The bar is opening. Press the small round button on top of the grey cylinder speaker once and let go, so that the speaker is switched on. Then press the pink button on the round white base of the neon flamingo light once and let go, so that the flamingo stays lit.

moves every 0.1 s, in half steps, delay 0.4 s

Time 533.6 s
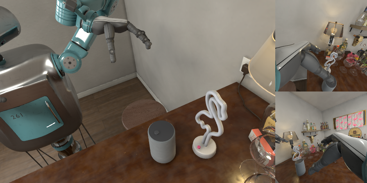C541 R393572331585548523545458421096t515488623i521606624m504606625e304607296 L485564364539564434413502451096t515512623i521394624m504394625e458550452

hold
Lt507496501i500497499m500499500
Lt537474501i501491496m500491499
Lt558443487i503475486m500478495
Lt550418467i505470479m500461483
Lt510412453i504472478m500465479
Lt486438464i503484484
Lt480467480i501495495m500491491
Lt489490494i499502502m500498499
Lt494505505i493524518m500519514
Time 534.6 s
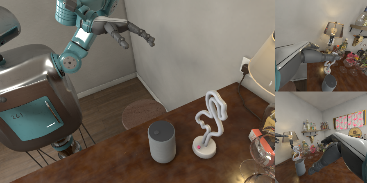C541 R393572331585548523545458421096t515488623i521606624m504606625e304607296 L485564364539564434413502451065t579446604i525369610m504362615e458550452

Lt492521512i491557526m500574519
Lt483535511i493578518m501601485
Lt471544501i497560505m502581455
Lt473535494m502536454
Lt482523493i500507498m501507478
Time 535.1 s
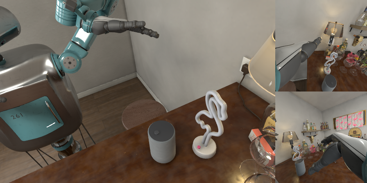C541 R393572331585548523545458421096t515488623i521606624m504606625e304607296 L485564364539564434413502451019t557402580i522375615m504360614e458550452

Lt492510497i500503499m501501494
Lt495503497i501504499m500500498
L503512495500504500500t497502498i501504499
L505532487501512498500t497502499
L515556476502520496500t499501499
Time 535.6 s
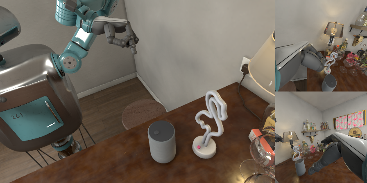C541 R393572331585548523545458421096t515488623i521606624m504606625e304607296 L485564364539564434413502451000t526453583i516447626m506456576e458550452

L526576466502526496500
L532586460501528494500
L532588460503526490500
L530586459502524487500
L527586460503520486500e531562489
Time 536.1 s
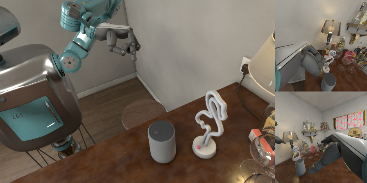C541 R393572331585548523545458421096t515488623i521606624m504606625e304607296 L486570361534564431409504458000t521456581i517451625m506456575e462555453

L523588460504516484500e524546483
L519592463503512481500e525548477
L513588466501508480500e528560472
L505582469500506482500
L498568477501504485500
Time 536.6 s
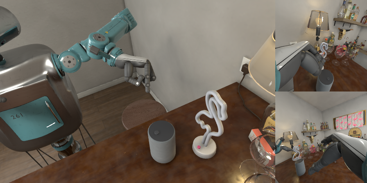C541 R393572331585548523545458421096t515488623i521606624m504606625e304607296 L494593350523563426403513480000t522456580i518452625m506456575e475575451

L497550485502500487500
L497528492500500491500
L499512497500500496500
hold
hold
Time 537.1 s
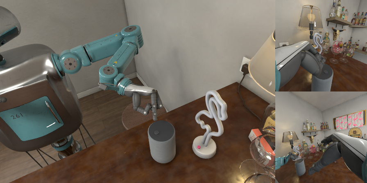C541 R393572331585548523545458421096t515488623i521606624m504606625e304607296 L497617341528561425405530488000t522456580i518452625m506456575e482598442

L501502498
L501514494
L503526490
L503530490
L503528495
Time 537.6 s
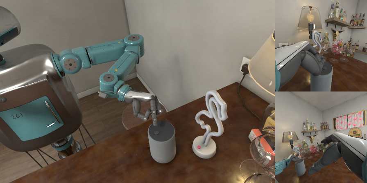C541 R393572331585548523545458421096t515488623i521606624m504606625e304607296 L496619340530560426406533488000t522456580i518452625m506456575e482601442

L501522498
L500514500
L500508500
L500506500
Li499501500
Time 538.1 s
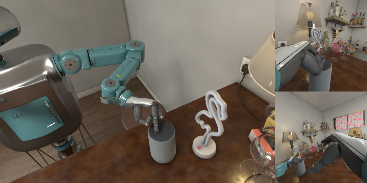C541 R393572331585548523545458421096t515488623i521606624m504606625e304607296 L497626338530560426406533488000t522456580i518452625m506456575e482608440

hold
L500504500
L500492500i500502499
L502478501i500503499
L507468504505506494500i500503499
L512466506512514486500i499500500
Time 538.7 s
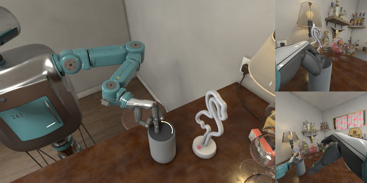C541 R393572331585548523545458421096t515488623i521606624m504606625e304607296 L497626338530559425406533488000t522456580i517451625m506456575e482609440

L516472508519518481500i500499500
L520476508521520477500
L524480510524520476500
L529482513524522476500
L530486516521524477500
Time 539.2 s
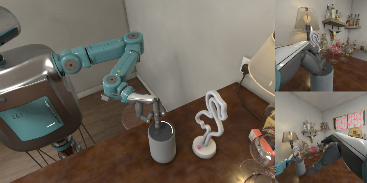C541 R393572331585548523545458421096t515488623i521606624m504606625e304607296 L499620339529562427408539497000t522456580i517453624m506456575e482598442

L532488516520524479500
L536494514520524479500
L537500512520526479500
L537506510519528481500
L536510509521528481500
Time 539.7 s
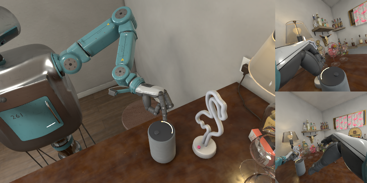C541 R393572331585548523545458421096t515488623i521606624m504606625e304607296 L506616343530569434421556524000t522456580i517452624m506456575e475572447

L536520505521528481500
L534528499518528482500
L532538494518526482500
L531550491519526481500
L528564485520524479500
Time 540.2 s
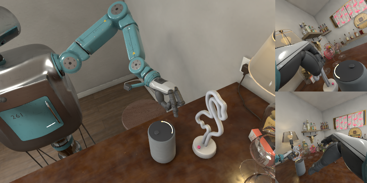C541 R393572331585548523545458421096t515488623i521606624m504606625e304607296 L517618346528576442444562555000t522456580i517452624m506456575e472568451

L525576482518520478500
L526584480515514479500
L529584483514508478500
L529576488510502476500
L528560490507498472500
